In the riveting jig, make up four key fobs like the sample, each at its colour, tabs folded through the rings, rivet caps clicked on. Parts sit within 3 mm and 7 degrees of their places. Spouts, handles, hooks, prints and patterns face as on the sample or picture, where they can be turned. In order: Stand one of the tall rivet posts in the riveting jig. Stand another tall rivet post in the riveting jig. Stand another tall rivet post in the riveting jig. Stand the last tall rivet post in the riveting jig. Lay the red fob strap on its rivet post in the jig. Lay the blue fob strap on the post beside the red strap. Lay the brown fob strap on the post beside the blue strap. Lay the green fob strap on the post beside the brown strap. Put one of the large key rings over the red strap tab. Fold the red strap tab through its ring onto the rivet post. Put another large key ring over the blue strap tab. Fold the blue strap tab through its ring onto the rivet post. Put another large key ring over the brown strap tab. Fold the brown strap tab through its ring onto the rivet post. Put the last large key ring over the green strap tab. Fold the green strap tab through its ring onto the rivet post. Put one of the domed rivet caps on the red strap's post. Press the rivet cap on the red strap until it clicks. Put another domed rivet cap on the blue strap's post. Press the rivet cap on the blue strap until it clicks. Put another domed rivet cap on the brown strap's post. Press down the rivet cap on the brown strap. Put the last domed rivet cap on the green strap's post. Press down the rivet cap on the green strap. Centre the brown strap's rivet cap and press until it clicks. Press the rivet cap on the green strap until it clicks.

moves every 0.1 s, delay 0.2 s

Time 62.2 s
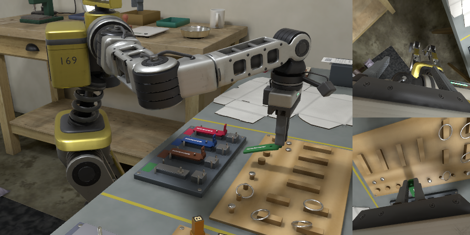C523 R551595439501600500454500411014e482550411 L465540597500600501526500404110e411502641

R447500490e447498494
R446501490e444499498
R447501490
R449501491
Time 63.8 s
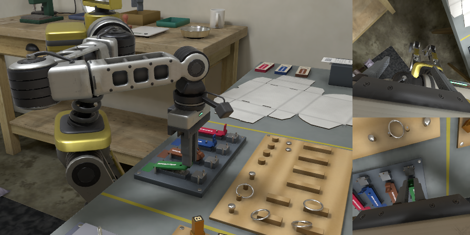C523 R506602431500600500454500411014e436551413 L465540597501600501526500404110e411502641

R499506501
R500506500
R500505500
R500503500
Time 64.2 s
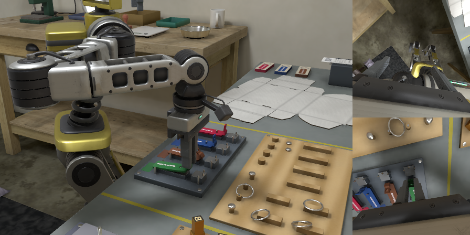C523 R505604431500600500455500411014e435550413 L465540597501600501526500404110e411502641

R500501500500499500511
hold
hold
hold
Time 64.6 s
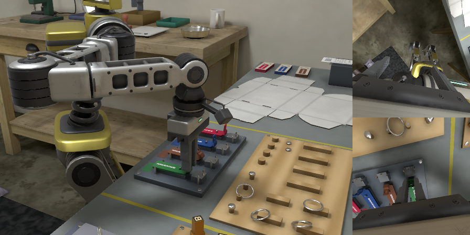C523 R505605431500600500455500410025e435550413 L465540597501600501526500404110e411502641

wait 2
R500494500
R501487500
R503481499500501500500
R506480497500503500522
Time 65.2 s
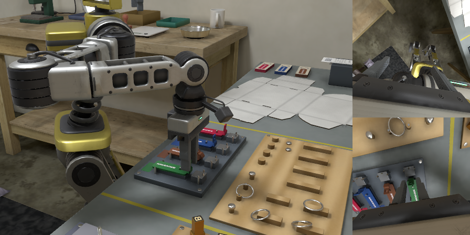C523 R506602431500600500456500410025e436550413 L465540596501600501526500404110e411502641

R510486495500508500500e511502496
R512494494500514500500
R515499492500517500500
R518500491500517500500
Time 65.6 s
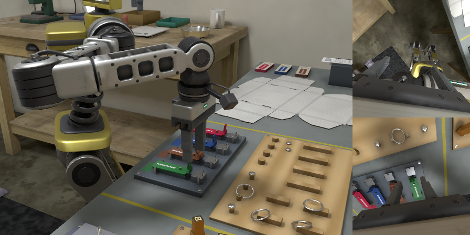C523 R509596429500600500445500416047e440550412 L465540597501600501526500404110e411502641

R519500491500517500500
R519500491499518500500
R519500491499518500500
R519500492500517500500
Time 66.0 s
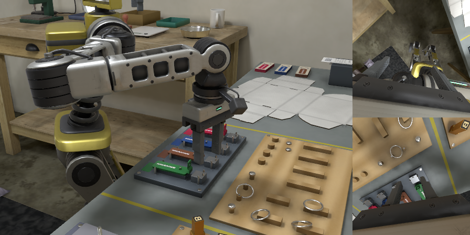C523 R517596425500600500426500433047e447549410 L465540596501600501526500404110e411502641

R519500491500517500500
R518500491500517500500e518502498
R517500492500517500500e515505498
R516501493500517499500e514503499
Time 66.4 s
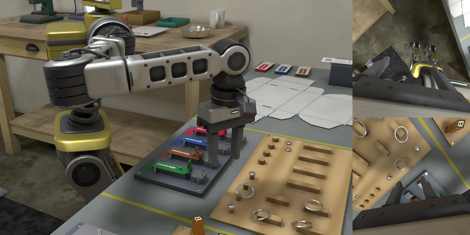C523 R525596422499600500411499454047e455549409 L465540597501600501526500404110e411502641

R513502494500517499500
R510505495500516500500
R511512494500511500500
R512520494500505500500
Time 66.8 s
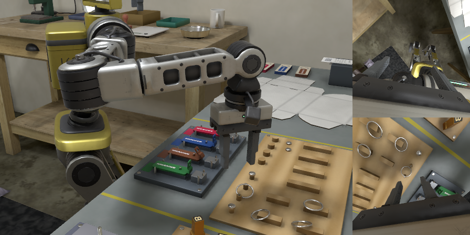C523 R531597419500600500403500478047e460549408 L465540597501600501526500404110e411502641

R509521496
R503517498
R500509500
R500503500
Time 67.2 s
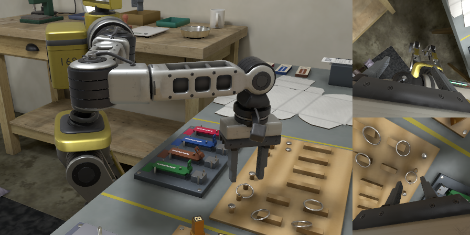C523 R534605417500600500402500482047e463549408 L465540596501600501526500404110e411502641

hold
hold
hold
R500503500500500498500
R500506501500500495500
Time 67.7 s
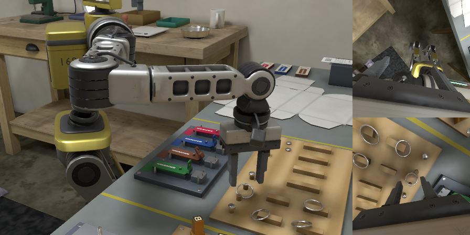C523 R534606417500600500402500482047e463549408 L465540597501600501526500404110e411502641

R500510501501501494500
R501511500501501495500
R501511500501500497500
R500509500
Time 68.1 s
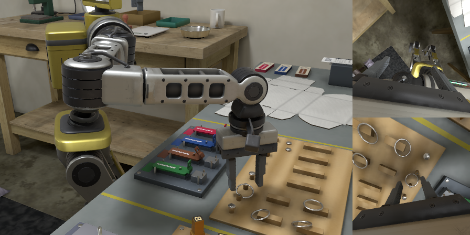C523 R535610417507600501402507483047e459549408 L465540597501600501526500404110e411502641

R500505500500500499500
R500502500
hold
hold
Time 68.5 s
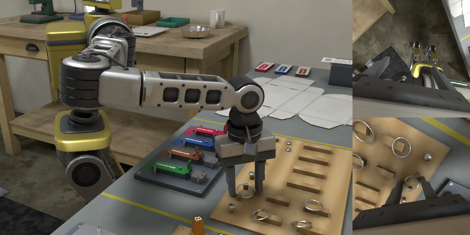C523 R535612417509600501402509483047e459549408 L465540597501600501526500404110e411502641

R500500500500500500485
hold
hold
hold
hold
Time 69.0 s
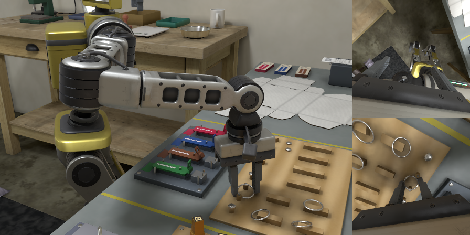C523 R535612417509600501402509483036e459549408 L465540597501600501526500404110e411502641

R500500500500500500496
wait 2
R500493500
R500483500
R500470502e499503500
R500463506500499500500e501504500
R500470513500496501500
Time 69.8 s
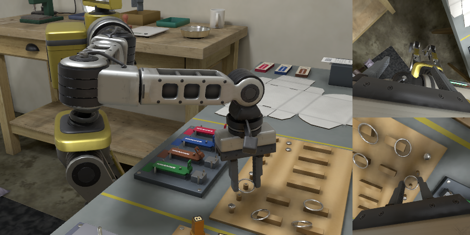C523 R535605418509600501402509483036e458549408 L465540597501600501526500404110e411502641

R499482520499491501500
R499493529499486501500
R499498536499483502500
R498500541499482502500
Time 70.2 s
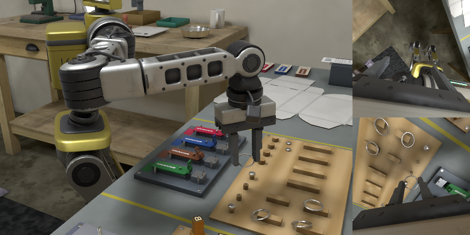C523 R534596426508600501405508471036e460549408 L465540596501600501526501404110e411502641

R498500544499481502500
R498500545500481502500
R499500544500481502500
R499500543499481501500
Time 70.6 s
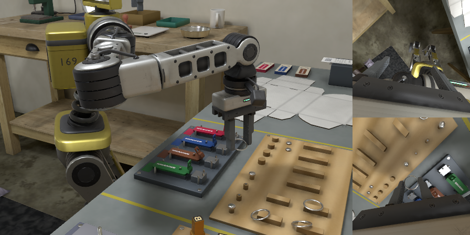C523 R533596444505600501416505446036e468549409 L465540597501600501526501404110e411502641

R498500544499481501500
R498500544499482502500
R498500543499482502500
R499501541500482501500
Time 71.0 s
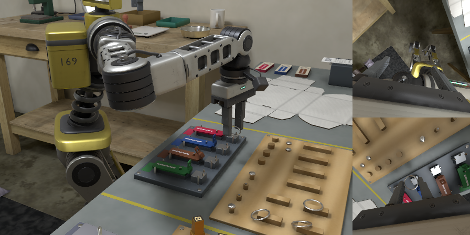C523 R533596463502600500434502425036e482551411 L465540597501600501526501404110e411502641

R499501536500484501500
R499504525500489501500
R499506513500495501500
R500505505
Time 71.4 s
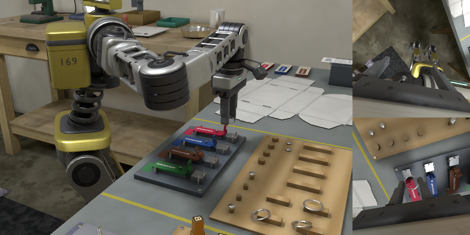C523 R532597478500600500453500412036e495552416 L465540597501600501526501404110e411502641

hold
hold
R500500499
hold
hold
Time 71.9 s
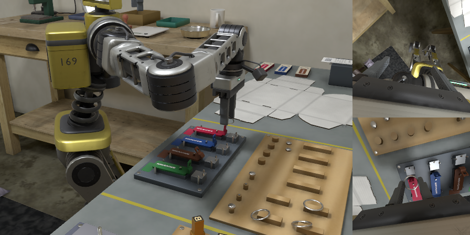C523 R532598479500600500454500411036e497553417 L465540597501600501526500404110e411502641

hold
R500502500
R500504500
R500507500
R500510500
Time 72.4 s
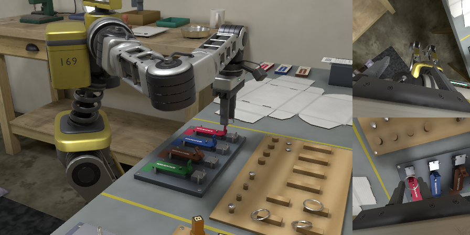C523 R532599479500600500454500411036e496553417 L465540597501600501526500404110e411502641

R500511500
R500512499
R500511499
R501510500
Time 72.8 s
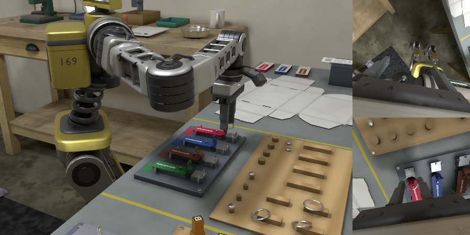C523 R532603479500600500454500411036e496554417 L465540597501600501526500404110e411502641

R502509499
R502507499
R502505499
R501504499500499500505
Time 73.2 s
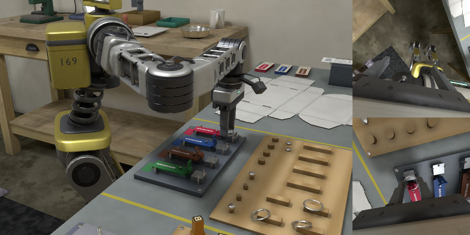C523 R533607478500600500454500411036e496554417 L465540597501600501526500404110e411502641

hold
R500501500500500500510
R500501500500501500509
hold
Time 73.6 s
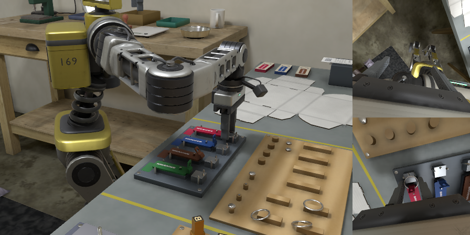C523 R533608478500600500454500411036e496555417 L465540597501600501526500404110e411502641

hold
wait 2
R502493499
R503486498500500500462
R503485498
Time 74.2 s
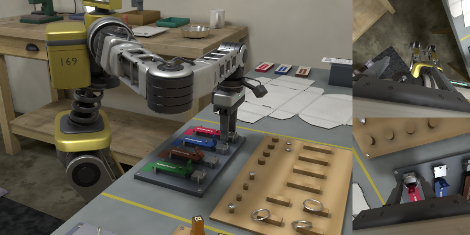C523 R533608478500600500454500411045e496554417 L465540597501600501526500404110e411502641

R501487500e501494500 Le501500500
R499493501
R498498501
R496502502
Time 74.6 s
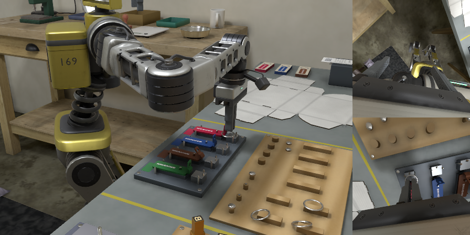C523 R534602478500600500454500411004e496553417 L465540596501600501526501404110e411502641

R495503503
R494504503
R494504503
R495505502
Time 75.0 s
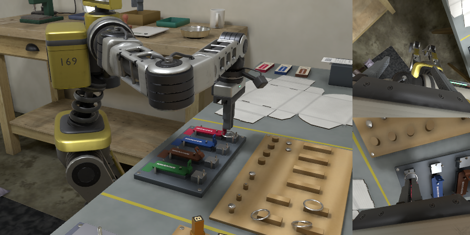C523 R532603479500600500454500411004e496553417 L465540597501600501526500404110e411502641

R496505502
R496505502
R497504502
R498503501
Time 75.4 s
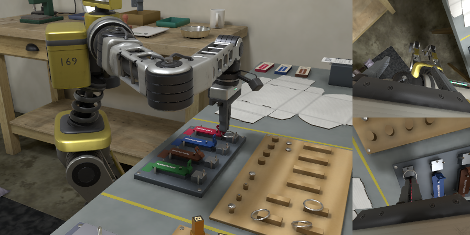C523 R530605480500600500454500411004e496553416 L465540597501600501526500404110e411502641

R499502501
hold
R499502500
hold
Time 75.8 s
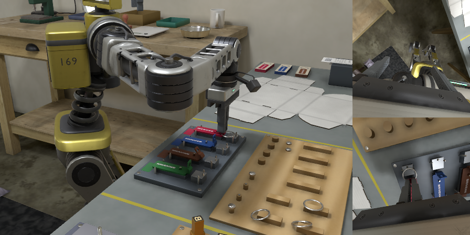C523 R529606480500600500453500411004e496553416 L465540597501600501526500404110e411502641

hold
R499494500
R500486498
R503478491
R506477481499501500540
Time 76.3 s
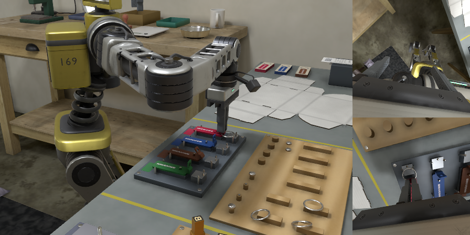C523 R529604480500600500454500411004e495553416 L465540596501600501526500404110e411502641

R510484468498504502540
R513493457496507503523
R514499450496508503500
R515500447496508503500
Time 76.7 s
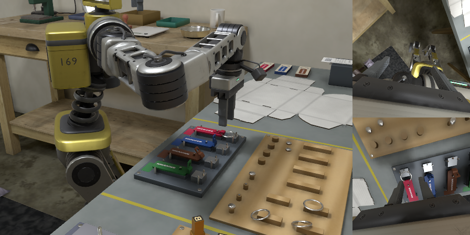C523 R532596470498600498450498413047e489551414 L465540597501600501526500404110e411502641

R516500445496508503500
R517500445496507503500
R516500445496507503500
R516500445495508503500
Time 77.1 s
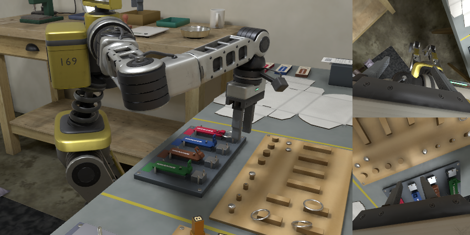C523 R539596447493600493441491420047e483551411 L465540597501600501526500404110e411502641

R517500445495508503500
R517500445496507503500
R517500445496507503500
R517500446495508503500
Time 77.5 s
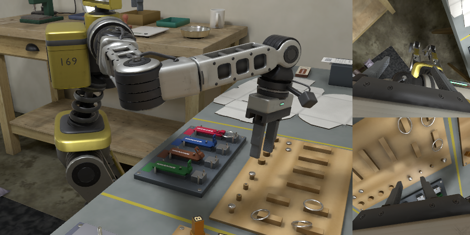C523 R546596424487599489433483428047e484551412 L465540597501600501526500404110e411502641

R516500448495508503500
R515502452496507502500
R513510462496505501500
R510517472497503501500e517501508
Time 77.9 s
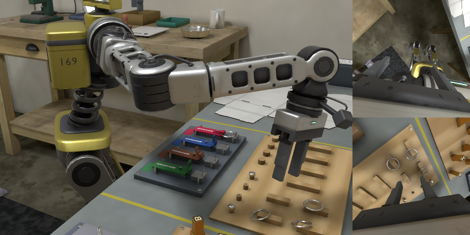C523 R552596401481597486426476437047e493552415 L465540597501600501526500404110e411502641

R506520485e510500505 Le500498501
R504518494
R502511499
R501504500
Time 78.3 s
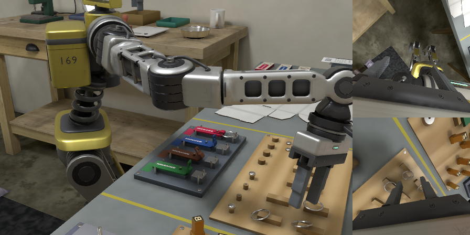C523 R555603391478596484424473441047e497553417 L465540596501600501526500404110e411502642

hold
hold
hold
R500503500502500497500
R500506499504500494500
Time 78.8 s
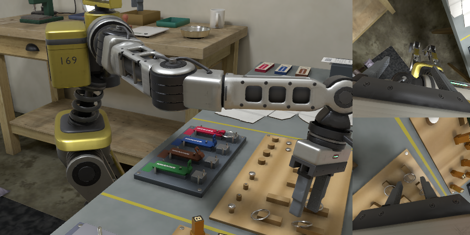C523 R556605391479596484424473441047e497553417 L465540597501600501526500404110e411502642

R499508499506501493500
R500510499506501492500
R500511499504500494500
R499510499503500497500
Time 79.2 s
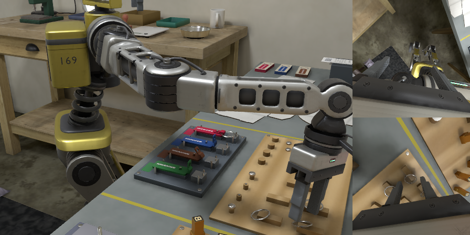C523 R556608390487599490422483440047e493553415 L465540596501600501526500404110e411502642

R500508501
R500506500500500499500
R500504500
hold
